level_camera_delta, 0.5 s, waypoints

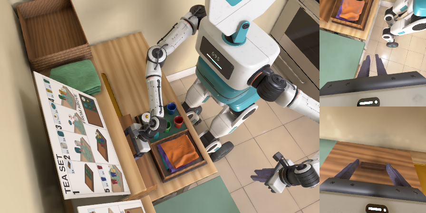R -162 1117 380, -69 67 -27, -37 0 93, 105. L 439 1078 279, -28 93 24, 66 0 75, 20. Base. Camera 1230, 2 87 49, 100 -3 0

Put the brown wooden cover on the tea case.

R500500500500500500460 B500500500
